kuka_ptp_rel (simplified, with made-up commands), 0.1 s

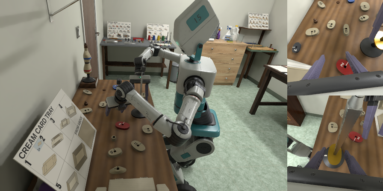R joints 102 6 -93 92 -62 57 -29, 353 178 94, -19 53 -83, 95 33 -1, 70. L joints 33 74 -14 109 -83 82 -24, 468 331 90, 36 -43 -83, -77 -64 0, 77. Torso joints 231. Base. Camera 170 1119 667, 15 -86 -48, -98 -21 7

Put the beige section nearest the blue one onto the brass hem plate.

R: PTP_REL {A1 0.41, A2 2.26, A3 0.56, A4 1.13, A5 0.49, A6 0.91, A7 -0.30}
L: PTP_REL {A1 0.07, A2 -0.03, A3 -0.03, A4 0.05, A5 -0.04, A6 0.04, A7 0.07}
